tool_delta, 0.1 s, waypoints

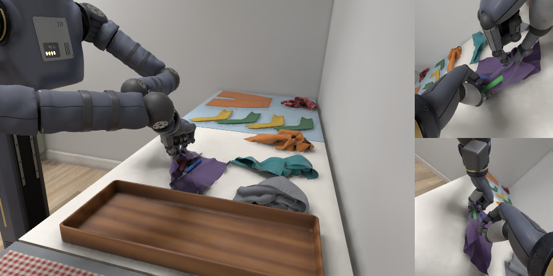R -73 319 748, 7 96 27, 23 -28 93, 0, tips 17 42 123, 17 56 125, 7 45 63, -10 43 56, -22 42 51. L -79 363 848, 9 100 0, -99 9 -6, 0, tips 16 -36 124, 16 -56 125, 6 -44 67, -10 -42 59, -21 -40 53. Base. Camera 401, 1 34 94, 100 -4 0

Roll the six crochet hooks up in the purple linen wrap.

R500499499501500501500t500511496i502485494m500500500r500500500l500500500 L498500501500499500500t499494498i501503500m500500500r500500500l500499500 B500500500
